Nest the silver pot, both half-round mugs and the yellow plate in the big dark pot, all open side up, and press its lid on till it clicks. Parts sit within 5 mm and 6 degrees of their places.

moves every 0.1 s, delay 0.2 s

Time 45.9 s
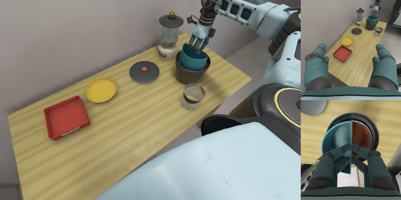C559 R557615394498600499574502567000t519494630i519507630m481506631r481493630e589551325 L402547253535547581591505458112t519566631i519434631m481434631r481566631e402582166 E465558

R501537499
R501535499
R501528499
R500521499
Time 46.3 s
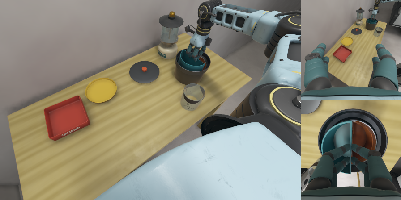C559 R557625394498600499574502567000t519494630i519507630m481506631r481493630e588553326 L402547253535547581591505458112t519566631i519434631m481434631r481566631e402582166 E465558

R500512499
hold
hold
hold
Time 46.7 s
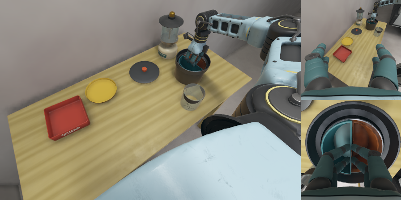C559 R557633394498600499575502567000t519494630i519507630m481506631r481493630e586555327 L402547253535547581591505458112t519566631i519434631m481434631r481566631e402582166 E465558

hold
R501500499t500509496i500485492m500485492r500516492
R502501500t500500499i500499500m500501500r500500501
Rt500498500i500502500m500502500r500498500
R502501500t500498500i500502500m500502500r500498500
R501504500
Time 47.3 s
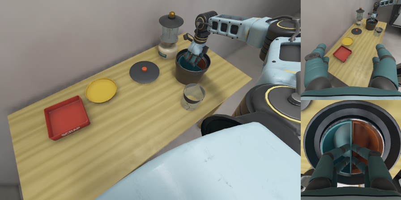C559 R557634394498600499575502567000t519493630i519507630m481507631r481492631e586555327 L402547253535547581591505458112t519566631i519434631m481434631r481566631e402582166 E465558

R501508499
R499510498
R498511497t500496499i500506500m500507500r500496499
R498509498t500494500i500507501m500509501r500495500
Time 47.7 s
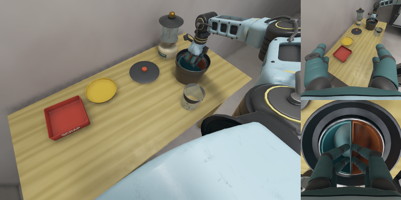C559 R557635394498600499574502567002t519490631i519509630m481508630r481490631e586556328 L402547253535547581591505458112t519566631i519434631m481434631r481566631e402582167 E465558

R499505498i500507500m500508500
Rt500497501i500503500m500503500
Rr500499500
Ri500499500m500499500
